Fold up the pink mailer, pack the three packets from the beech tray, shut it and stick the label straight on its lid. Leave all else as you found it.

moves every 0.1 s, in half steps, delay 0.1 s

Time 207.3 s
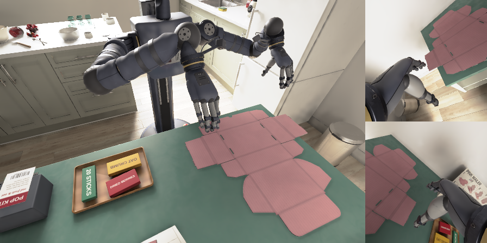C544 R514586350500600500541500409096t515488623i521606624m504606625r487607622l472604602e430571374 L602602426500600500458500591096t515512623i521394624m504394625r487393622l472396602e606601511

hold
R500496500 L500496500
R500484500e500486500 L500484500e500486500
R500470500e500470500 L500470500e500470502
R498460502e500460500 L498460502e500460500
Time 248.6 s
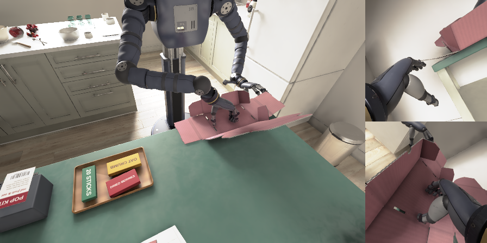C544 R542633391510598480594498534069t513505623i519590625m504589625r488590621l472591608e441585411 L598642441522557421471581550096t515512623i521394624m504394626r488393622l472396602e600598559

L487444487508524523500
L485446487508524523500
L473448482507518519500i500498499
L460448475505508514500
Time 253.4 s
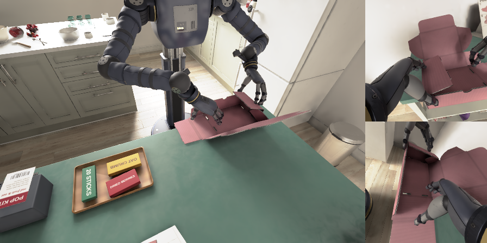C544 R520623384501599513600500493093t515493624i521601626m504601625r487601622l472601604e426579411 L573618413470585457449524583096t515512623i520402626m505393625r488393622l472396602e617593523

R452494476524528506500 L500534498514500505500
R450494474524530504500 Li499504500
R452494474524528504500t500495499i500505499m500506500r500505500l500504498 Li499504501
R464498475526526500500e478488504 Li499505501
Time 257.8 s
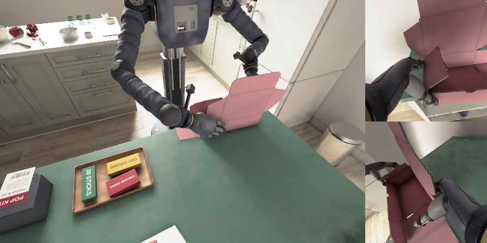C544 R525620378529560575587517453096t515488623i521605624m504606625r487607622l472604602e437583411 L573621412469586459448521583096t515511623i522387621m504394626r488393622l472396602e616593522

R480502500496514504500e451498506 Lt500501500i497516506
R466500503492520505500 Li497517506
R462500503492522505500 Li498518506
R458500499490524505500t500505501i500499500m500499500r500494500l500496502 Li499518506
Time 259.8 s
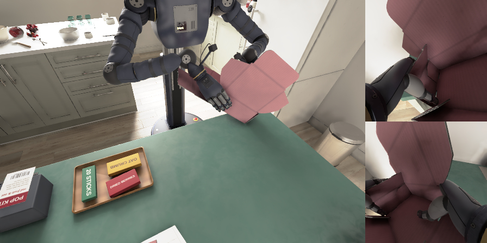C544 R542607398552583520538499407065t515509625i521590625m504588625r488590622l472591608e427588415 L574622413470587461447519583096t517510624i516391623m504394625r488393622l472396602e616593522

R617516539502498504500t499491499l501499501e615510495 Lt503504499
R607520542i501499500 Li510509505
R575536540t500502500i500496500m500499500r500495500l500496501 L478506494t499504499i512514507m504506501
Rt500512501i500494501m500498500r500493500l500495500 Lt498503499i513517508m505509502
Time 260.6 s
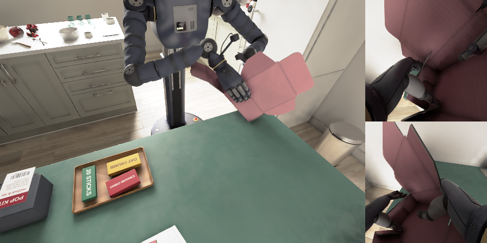C544 R559599400554582515530498405055t516515625i521586625m504585625r488583622l473582611e449588413 L578621413474587458441520578096t518514623i520392623m504396626r488393622l472396602e616594523

Rt499502500i500493500l499503498 Lt496500500i509517505m500498500
R504510500l499503498 Lm499495500
Rt498496500i501496500m500501500l499503498 L488508501t497499500i507517505m498495499
Rt498493500i501498500m500502500l499504498 L488508501500510504500t497499500
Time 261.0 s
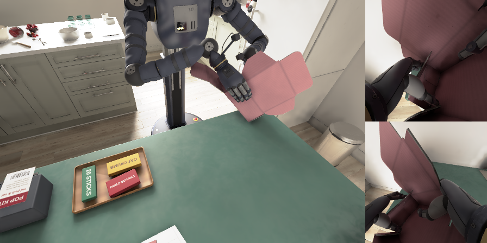C544 R560599400554583514530497405053t517517624i520586625m504584625r488583622l473582611e449588413 L579621413475588459441519578096t516514622i522393624m505395626r488393622l472396602e616594522

R504510500t498491500i501499500l499504498 Lt497498500
Rt498493500i501500500m500502500l499504498
Rt498495500i501501500m500502500l499503498 Lt498498500i506517504
R506510498t499496500l499503498
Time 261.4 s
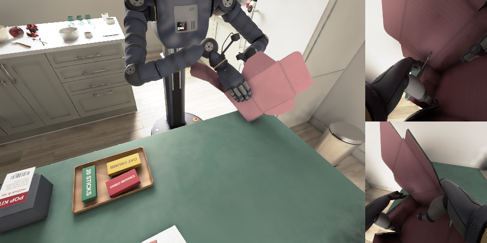C544 R559599400554583515531497405064t515507625i520587625m504587625r488583622l473582611e449588413 L579621413474587459441519578096t515512623i522394624m504394625r488393622l472396602e616594522

Rl499503498 L488508501t499499500
Rt499498500l499504498 Lt499499500
Rl499504498 Lt499499500
Rt499499500m500501500l499504498 Lt499498500i505518505
Rl499504498 Lt499498500
Rl499503498
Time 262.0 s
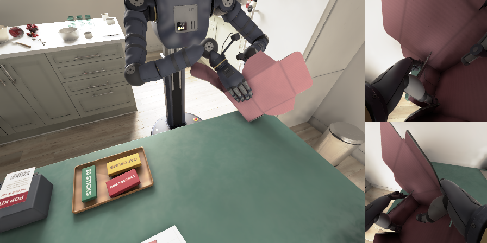C544 R560599400554583515531497405070t515503625i521588625m504588625r488583622l473582611e449588413 L579621413474587459441519578096t515509623i522394624m504394625r488393622l472396602e616594522

Rl499503498
Rl499503498
Rt500501500l499504498
Rl499504498
Rl499504498 Li505517504
Rl499504498
Rt499500500l499503498 Li504517504
Rt499499500l499503498
Rl499503498
Rl499504498
Rt499501500l499504498
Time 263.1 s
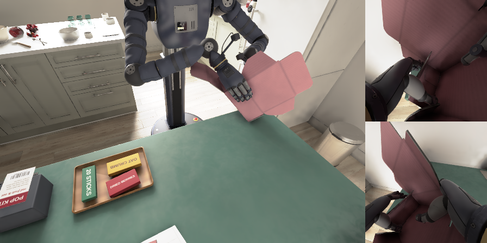C544 R560599400554583515531497405070t515503625i521588625m504588625r488583622l473582611e449588413 L579621413474587459441519578096t516508623i521394624m504394625r488393622l472396602e616594522

Rt499503500m500499500l499504498
Rl499504498
Rt500503500i500497500m500498500r500499500l499502498
Rr500498500 Li505518505
Rl500500498
Rt499500500
Li504518505
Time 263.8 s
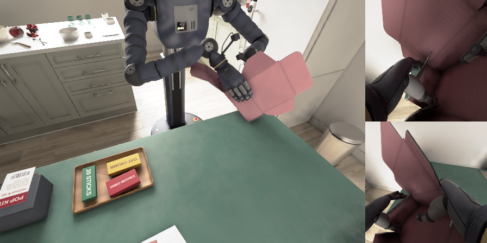C544 R560599400554583515531496405067t516505624i521587625m504587625r488581622l472583609e449588413 L579621413474587459441519578096t516508623i521394624m504394625r488393622l472396602e616594522

hold
Ri500498500
hold
Rt498499500
hold
hold
Rt499500500i500499500
Li505516504
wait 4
Li505515504
hold
Li505514504
hold
hold
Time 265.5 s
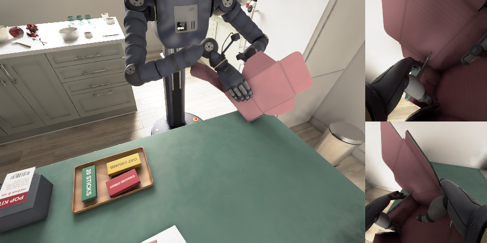C544 R560599400554583515531496405068t515503625i521587625m504586625r488581622l473583609e449588413 L579621412474587459441520578096t516508623i521395624m504394625r488393622l472396602e616594522

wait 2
Li506515503
hold
Li506514503
hold
Li506512503
hold
Li506511503
Li506510503
Li506510502
Li506509502
hold
Li506508502
hold
Li507507502
hold
Li507506502
hold
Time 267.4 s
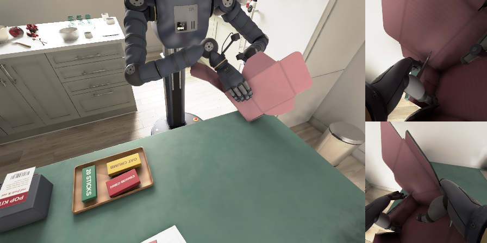C544 R560599400554583515531496405068t515503625i521587625m504586625r488581622l473583609e449588413 L579621413474587459441519578096t516508623i521394624m504394625r488393622l472396602e616594522

Li507506501
hold
Li507506501
hold
Li507505501
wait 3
Lt498500499i507504501
hold
Lt498500500i507504501
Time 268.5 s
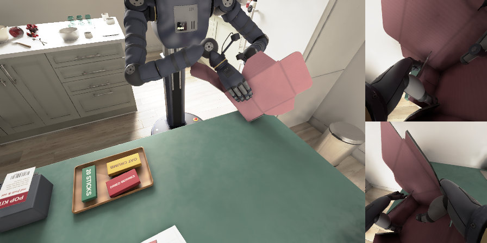C544 R560599400554583515531496405068t515503625i521588625m504586625r488581622l473583609e449588413 L578621413474587459441519579096t515508623i521393623m504394625r488393622l472396602e616594522

Li507504501
Lt498500500i507504501
Li507504501
Li507504501
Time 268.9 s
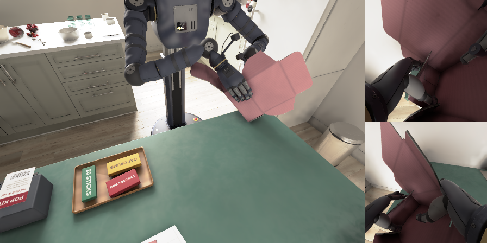C544 R560599400554583515531496405068t515503625i521588625m504586625r488581622l473583609e449588413 L578621413474587459441519579096t515507623i521392623m504394625r488393622l472396602e616594522

Li507504501
hold
hold
hold
hold
Li507503501
hold
hold
hold
hold
hold
hold
hold
hold
hold
hold
Li507503501
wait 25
Lt499501500
hold
hold
hold
hold
hold
hold
hold
hold
hold
Li507504501
Li507504501
hold
hold
hold
hold
hold
hold
hold
hold
hold
Li507504501
hold
hold
hold
hold
hold
hold
hold
hold
hold
R504512496502498504500t500503500i500497501m500499500 Li507505501
R504512494499500508500t500515500i500491501m500496500
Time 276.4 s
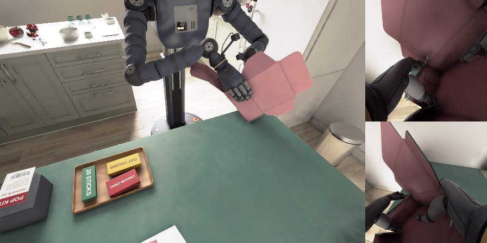C544 R560599400554583515531496405068t515503625i521588625m504586625r488581622l473583609e449588413 L578621413473587459441519579096t515508623i521392623m504394625r488393622l472396602e616594522

R505512492497500508500t501528497i500485499m500493499
R505512492497500508500t501534495i500480498m500491499
R505512492499502508500t500522496i499479497
R503512492499502508500t499508499i499479497
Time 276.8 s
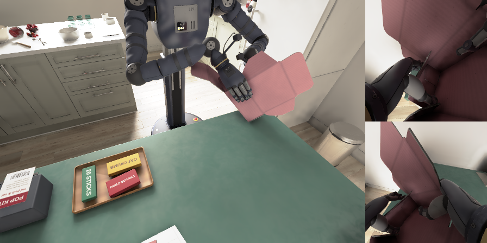C544 R560599399551585510529494404037t517529623i521582625m504580624r488581622l473583609e451587412 L578621413473587459441519579096t515508623i521392623m504394625r488393622l472396602e616594522

R502514494499500510500i499479496
R500514494501500510500t498498501i500482497
R500514494501500510500t498499500
R503514492501500510500
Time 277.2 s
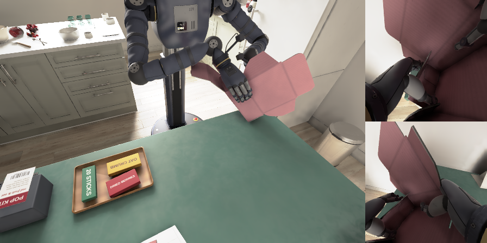C544 R560600397548587505526491404026t517535622i521578625m504576624r488581622l473583609e453586412 L578621413473587459441519579096t515508623i521392623m504394625r488393622l472396602e616594522

R503514492501500510500t501519492i499475495m500485498r500495500l500495500
R500514494501500512500r500487500l500487500
R500514494501500512500t501516493i499476494m500488498r500484500l500485500
R502514496501498510500t500508497i498475493m500490498r500486500l500487500
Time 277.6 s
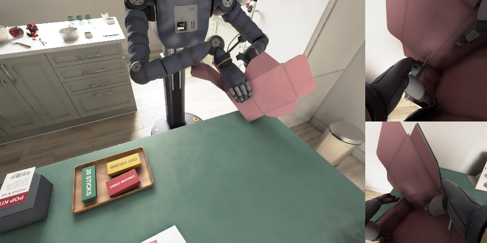C544 R559600396544590500523489403008t518547617i522573626m504568624r488575622l473577609e455584412 L578621413473587459441519579096t515508623i522392623m504394625r488393622l472396602e616594522

R502514496501498510500t500504499m501490498l500492500 Li506505501
R500514496501500512500i498476493m501490498r500495500l500495500
R500514496503500512500t500503499i499476493m500491497r500496500l500496500
R500514494503500512500t499505498i499477493m500491497r500496500l500496500
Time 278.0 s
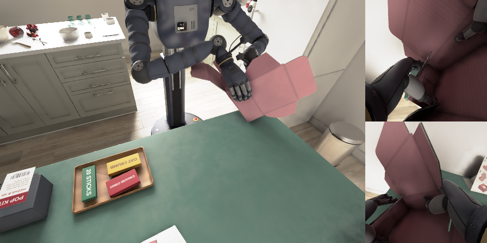C544 R559600394540591495521485403000t519553615i521568625m504563624r488561622l472563609e457583411 L578621413473587459442519579096t515508623i522392623m504394625r488393622l472396602e616594522

R500516496503500512500t499507497i499477493r500496500
R500516496501498512500t499508496m500493498l500497500e510486495
R498516494501498514500t499510495i500478493m500493498r500498500
R499516492501500514500 Lt500500499
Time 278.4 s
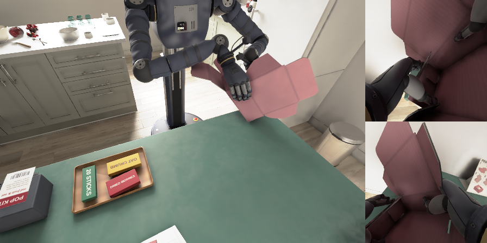C544 R559600393536593491520483404000t520552616i520564626m504559624r488557622l472559609e459581411 L578621413473587459442519579096t515508623i522392623m504394625r488393622l472396602e616594522

Rt497510495r500498500l500498500
R500516496503500508500 Li505504501
Lt499501500
hold
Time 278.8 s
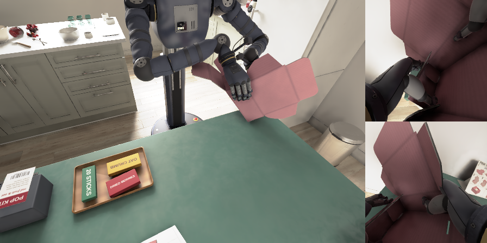C544 R559600393533594490520482404000t521551617i522563626m504557624r488555622l472556609e460580410 L578621413473587459442519579096t515507622i522392623m504394625r488393622l472396602e616594522

hold
hold
Rt496511494m501496499
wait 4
Rt495512494 Li504504501
hold
L490492499
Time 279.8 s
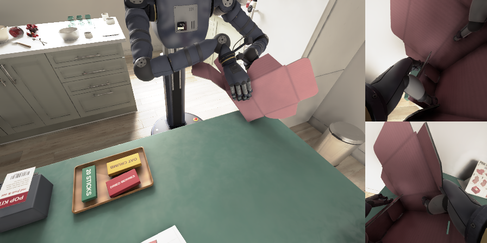C544 R559600393533594490520483404000t521551616i522563626m505558624r488554622l472556609e460580410 L578621413473587459442519579096t515508622i522392623m504394625r488393622l472396602e616594522

L488476497
L490464497
L494458500
L500448504t501503501i501497499
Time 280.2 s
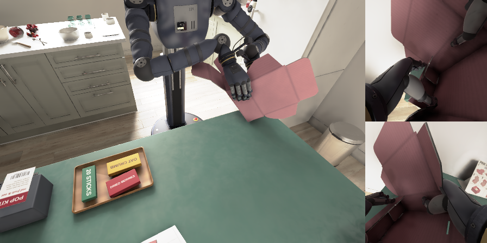C544 R559600393533594490520483404000t521551617i522563626m505558624r488554622l472556609e460580410 L577616413472587460443519580096t514508622i524397625m504394625r488393622l472396602e617592521

L507438509t501504501i501495498
R500516498502494502500t494512493m500496499 L525438520i501494497
R500514498502490494500 L546442532t500501500i498495498e539434539
R502516494503488492500 L557446539i497497499e540418555
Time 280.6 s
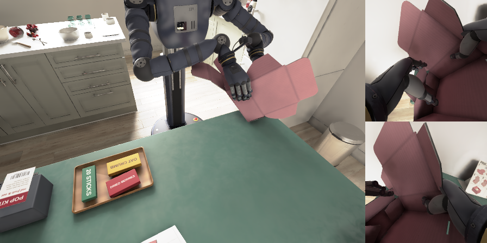C544 R559600393535593491521483404000t521551617i522564626m505558624r488554622l472556609e459581410 L578603415472587460444519580096t515512623i525397625m504393625r488393622l472396602e621586521

R503516492502486494500 L557446541i497498499
R499518490503486492500 L536464527
R495522488503484488500 L513486509
R491526483503482484500
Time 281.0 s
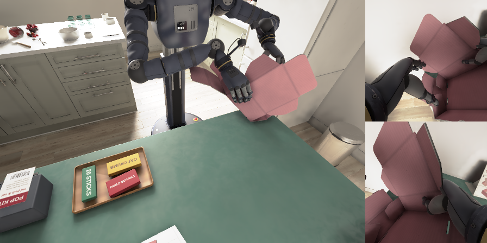C544 R560601392544590495528481406000t521551617i522564626m504558625r488554622l472556609e453583410 L589592424471587460444519581096t515512623i522395624m504393625r488393622l472396602e628570533

R491526481503482482500
R494528479503482484500
R498528480503484484500
R498528480505484484500t494513492i498480493
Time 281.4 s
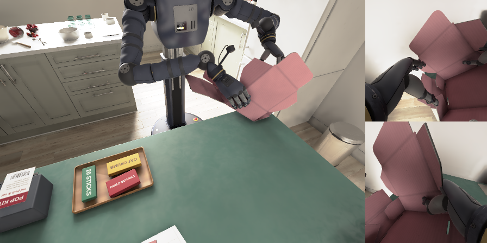C544 R558604388557582504538478410000t521551617i522563626m505557625r488554622l472556609e442587412 L589592423471587460444519581096t515512623i522395624m504393625r488393622l472396602e628570533

R496530478505484484500
R494532475505486484500
R494532477505488484500
R493532481505490484500
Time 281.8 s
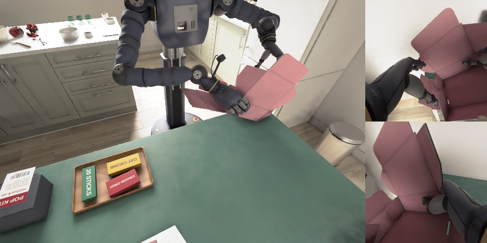C544 R558608384567573514545475414000t520551616i521563626m504557625r488554622l472556609e436588414 L589592423471587460444519581096t515512623i522395624m504393625r488393622l472396602e628570533

R491534481507492485500
R485536483507496483500
R481540486508500481500
R479542488508502481500
